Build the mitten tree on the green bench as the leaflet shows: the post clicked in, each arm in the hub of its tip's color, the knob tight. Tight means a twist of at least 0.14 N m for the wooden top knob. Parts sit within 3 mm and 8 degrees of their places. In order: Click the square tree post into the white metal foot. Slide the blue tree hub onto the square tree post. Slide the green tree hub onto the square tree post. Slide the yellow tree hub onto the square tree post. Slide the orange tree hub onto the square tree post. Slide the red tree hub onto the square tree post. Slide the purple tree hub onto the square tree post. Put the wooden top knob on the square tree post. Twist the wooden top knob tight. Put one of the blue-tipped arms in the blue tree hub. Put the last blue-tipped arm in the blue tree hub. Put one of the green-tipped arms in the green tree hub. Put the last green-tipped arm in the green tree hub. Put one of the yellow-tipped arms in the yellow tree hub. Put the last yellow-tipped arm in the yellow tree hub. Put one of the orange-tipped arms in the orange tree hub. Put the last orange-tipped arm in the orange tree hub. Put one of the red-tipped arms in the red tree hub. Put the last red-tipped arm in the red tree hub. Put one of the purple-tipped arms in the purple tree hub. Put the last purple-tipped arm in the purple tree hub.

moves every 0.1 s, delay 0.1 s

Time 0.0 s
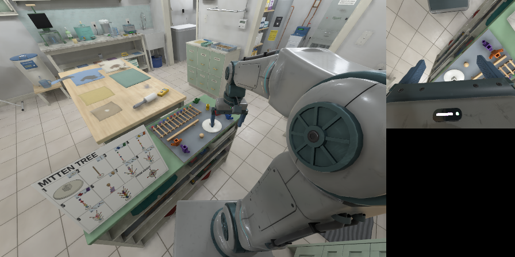C545 R535601353500600500400500499110e537519268

hold
R500498500
R500491500e500491500
R500483500e500482500
R500477500e500477500
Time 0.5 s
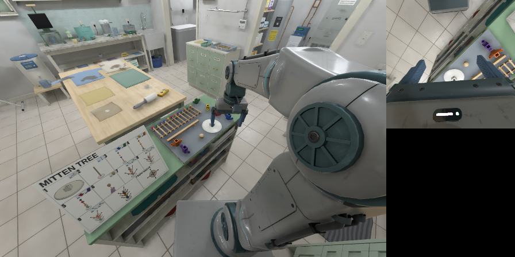C545 R535601353500600500400500499110e537519268

R500473500e500478499
R500473500e500479499
R500478500e500479500
R500481500e500479501
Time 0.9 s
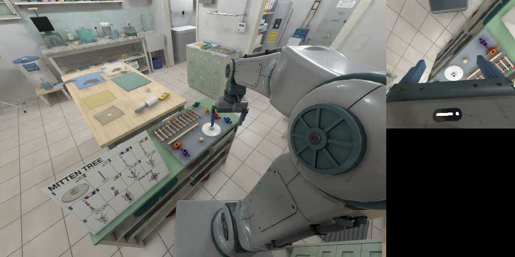C545 R535599353500600500400500499110e537519268

R500480500e500479501
R500479500e500479500
R500483500e500479501
R500491500e500484502
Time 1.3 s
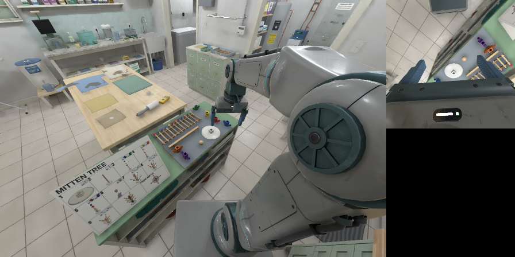C545 R535600353500600500400500499110e537519268

hold
hold
hold
hold
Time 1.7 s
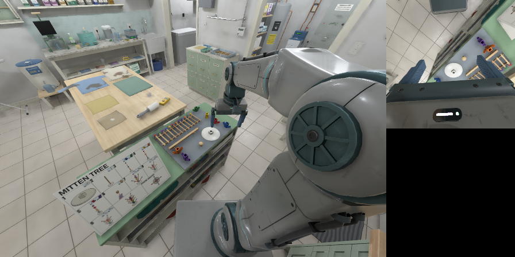C545 R535601353500600500400500499110e537519268

hold
B500500496
B500500486
B500500470
R502500500 B500500455
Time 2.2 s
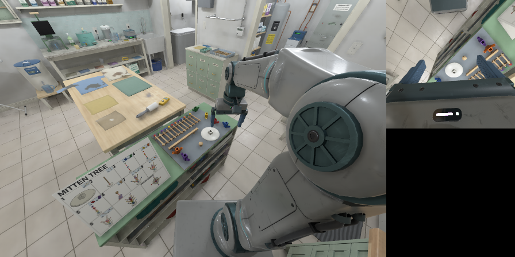C545 R535601353500600500400500499110e537519268

B501500443
B501500435
B501500429
B500500425
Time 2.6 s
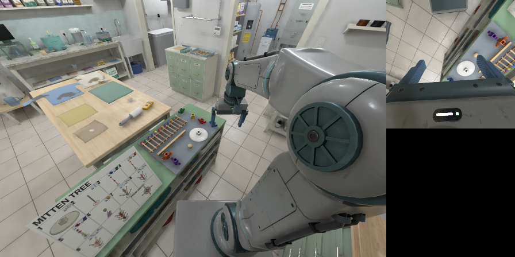C545 R535601353500600500400500499110e537519268

R501499500 B501500423
B501500425
B501500431
B500500440
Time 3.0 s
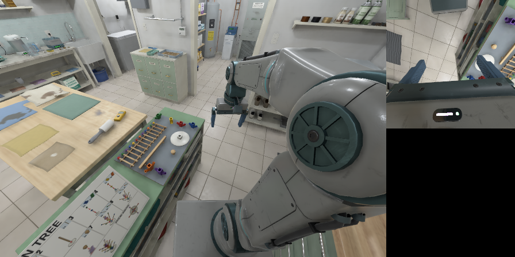C545 R535601353500600500400500499110e537519268

R499500499 B500500450
B500500463
B500500477
B502500491
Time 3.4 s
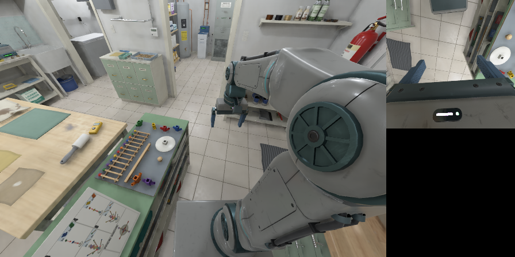C545 R535601353500600500400500499110e537519268

R499500500 B509500499
R499500501 B521500502
B536500502
B548500501
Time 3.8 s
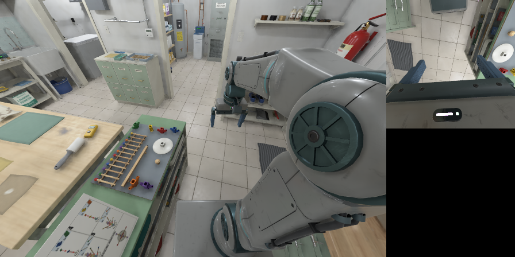C545 R535601353500600500400500499110e537519271

B557500501
B561500500
B562500501
B559500501
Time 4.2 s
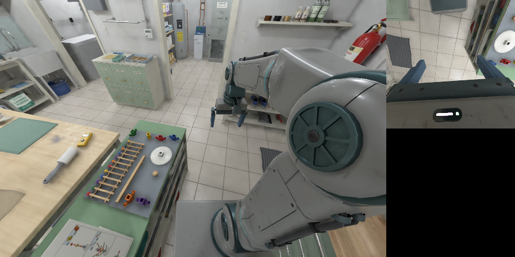C545 R535601353500600500400500499110e537519268

B553500501
B543500500
B530500500
B516500500
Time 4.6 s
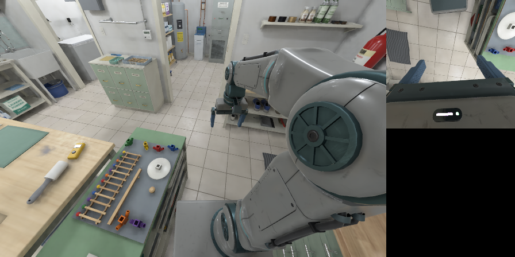C545 R535601353500600500400500499110e537519269

B505500503
B500500510
B499500521
R499500500 B500500532
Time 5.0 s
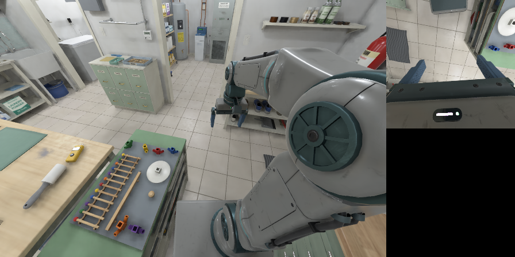C545 R535601353500600500400500499110e537519269

B501500542
B502500551
B502500559
B502500566
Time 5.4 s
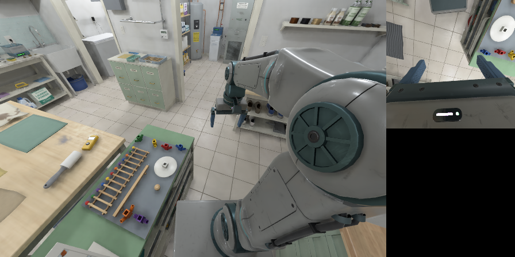C545 R535601353500600500400500499110e536519268

R499500500 B501500572
B502500577
B502500580
B502500583
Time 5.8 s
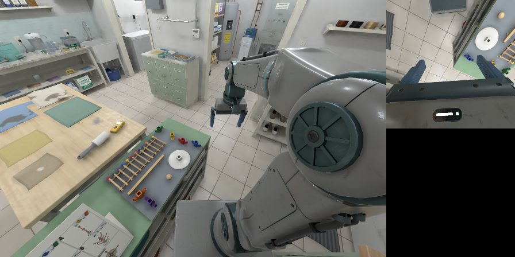C545 R534601353500600500400500499110e536519269

B502500584
B502500583
B502500581
B502500577
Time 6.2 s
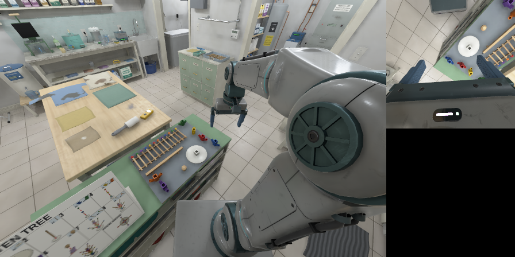C545 R534601353500600500400500499110e537519268

B502500573
B502500567
B502500560
B502500551
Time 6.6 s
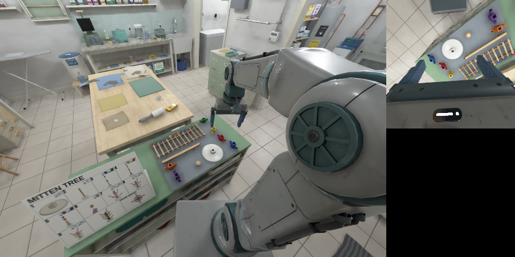C545 R534601353500600500400500499110e537519268

R501500500 B501500542
B501500533
B501500522
R501500500 B500500512
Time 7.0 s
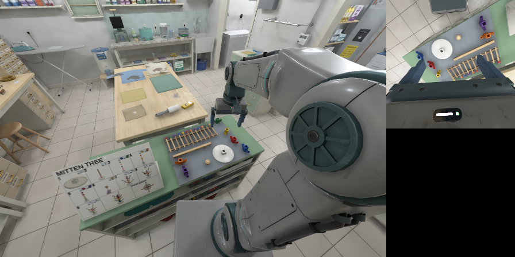C545 R535601353500600500400500499110e537519268

B501500507
B506500516
B513500533
B519501551
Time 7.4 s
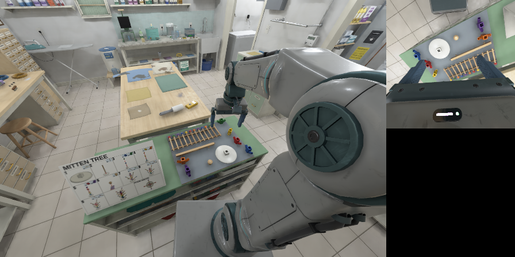C545 R535601353500600500400500499110e536519270

R499500501 B523501563
B526502569
R499500500 B526502569
B524502564
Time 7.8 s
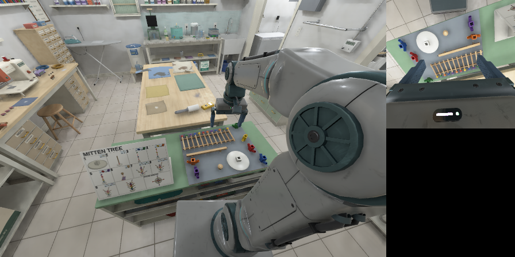C545 R535601353500600500400500499110e536519270

B520501552
B515501538
B508500521
hold
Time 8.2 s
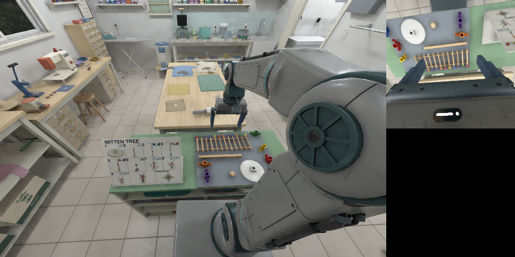C545 R534601353500600500400500499110e537519268

R502499499
hold
hold
hold
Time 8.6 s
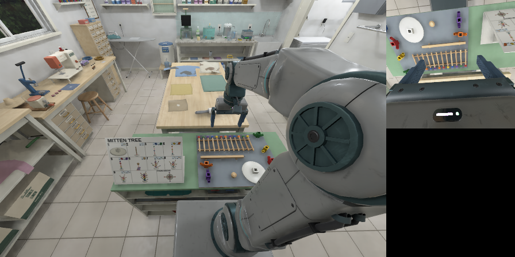C545 R535601353500600500400500499110e537519268

hold
R501507501499504502460
R501515503499509504460
R502529506497516507460
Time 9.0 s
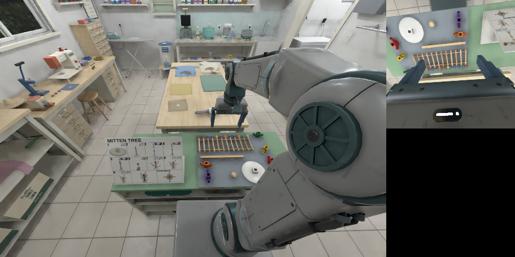C545 R535602353499600500400499501103e537519269

R501541509495523509462
R501553511492529512500
R502561512490534514500
R502564512489536515500
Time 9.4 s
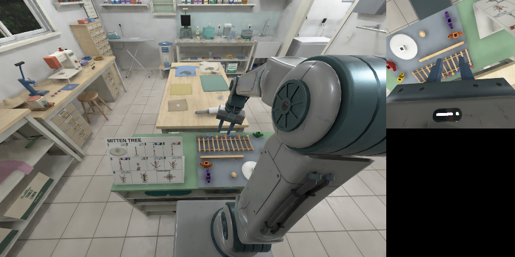C545 R535622357482598494409486539034e538521288

R502564511488536516500
R501563512487535516500
R501563512486534516500
R502563513485533516500
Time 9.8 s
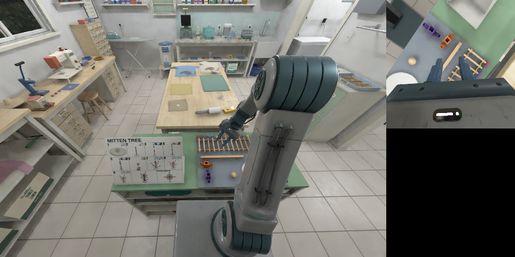C545 R536645361459591491440481577034e543529308

R502562513484531517500
R501556512485527516500
R499549510488522513500
R498535506493514509500
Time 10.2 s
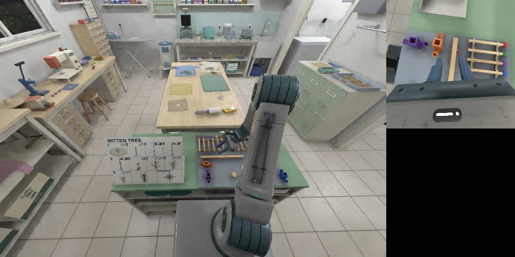C545 R536671366436577495484493598034e556549332

R497521503496507505500
R498509502
hold
hold
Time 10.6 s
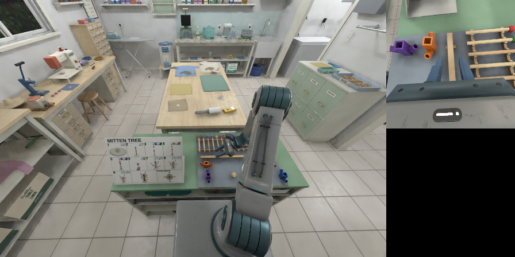C545 R536682368429571498498501600034e562559339

hold
R494507499
R489515499
R487523499
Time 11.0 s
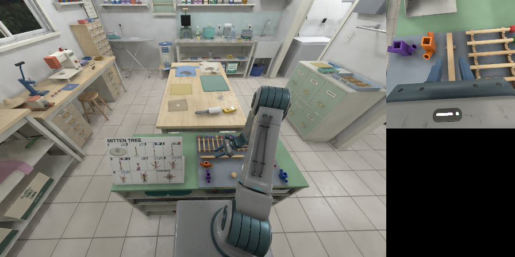C545 R533685368429571498497500600034e562561341

R489526500
R494522499500501500500
R498513500500501500466
R500505500
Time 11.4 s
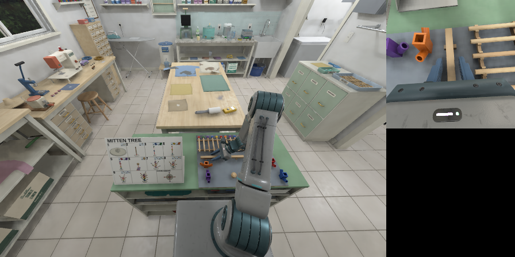C545 R530693368429571498498501600032e563567344

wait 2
R500500500
R500494500
R500486500
R500478499
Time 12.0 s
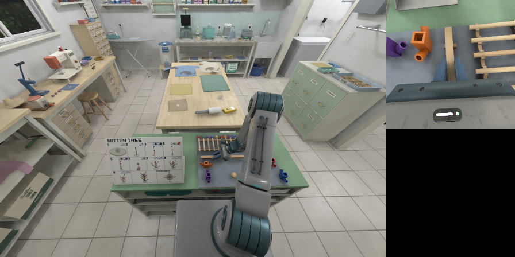C545 R530693368429571498498501600015e563567344

R502472499498501499500
R509466495491507495500
R518462490484514491500
R528467485477521486500
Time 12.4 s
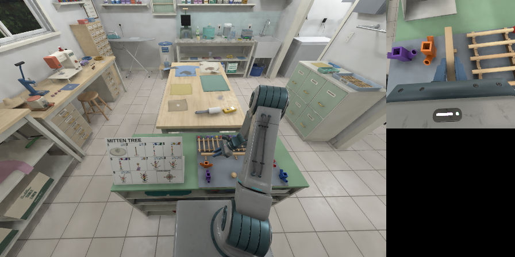C545 R533680366433574497506509599015e556553336

R535475482472526483500
R540482481470528481500
R544485480470528479500
R548486479469527477500
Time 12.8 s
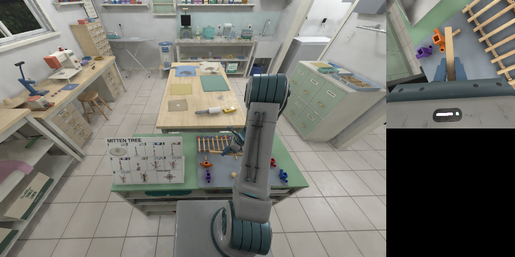C545 R546670360448585490541536584015e548545331

R551486480469526476500
R554487480469524475500e476517519
R555489480469522473500
R555493481469521471500
